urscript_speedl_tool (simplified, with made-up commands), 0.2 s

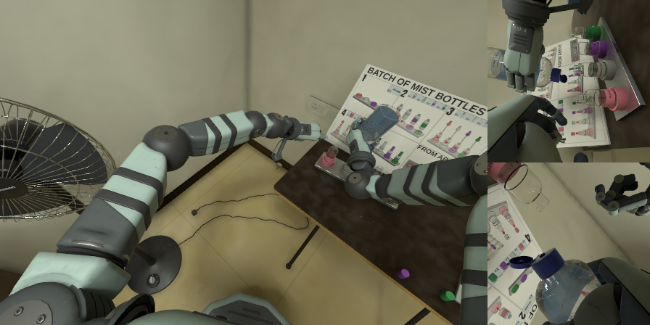R 380 460 471, 81 1 58, -56 -22 80, 46, tips 12 10 104, 18 68 105, 3 67 105, -10 70 102. L 222 527 511, 30 79 54, -96 25 15, 26, tips 13 -13 91, 13 -66 91, 6 -36 62, -8 -33 56. Base. Head 13 52. Camera 649, 0 79 61, 100 0 0

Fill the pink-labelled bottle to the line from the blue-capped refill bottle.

right: speedl(in_tool([0.044, 0.135, -0.043, 0.00, 0.00, 0.00]), a=5)
right: rq_move(155)
right: set_thumb([0.000, -0.024, 0.003])
right: set_index([-0.001, 0.014, 0.001])
right: set_middle([0.004, 0.006, 0.000])
right: set_ring([-0.003, 0.008, 0.002])
left: speedl(in_tool([-0.063, 0.099, 0.015, 0.00, 0.00, 0.00]), a=5)
left: rq_move(174)
left: set_thumb([0.000, 0.000, 0.000])
left: set_index([0.000, 0.000, 0.000])
left: set_middle([0.000, 0.000, 0.000])
left: set_ring([0.000, 0.000, 0.000])
set_base([0.000, 0.000, 0.00])
set_head([0.00, 0.00])
